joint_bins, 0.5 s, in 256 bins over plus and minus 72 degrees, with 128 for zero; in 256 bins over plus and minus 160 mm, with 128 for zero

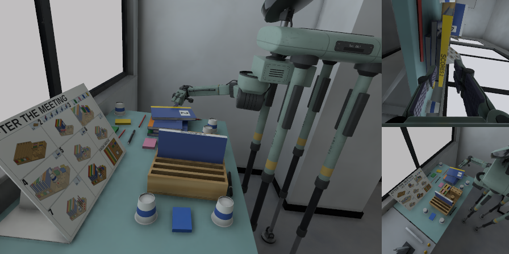R joints 96 82 -103 78 -10 97 158, 585 -248 845, 15 99 -5, -12 7 99, 36. Torso joints 585. Base. Camera 460 983 1269, 1 -91 -41, -99 -6 10

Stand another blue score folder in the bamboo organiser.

126 132 118 127 138 127 130 77 127 128 128 128
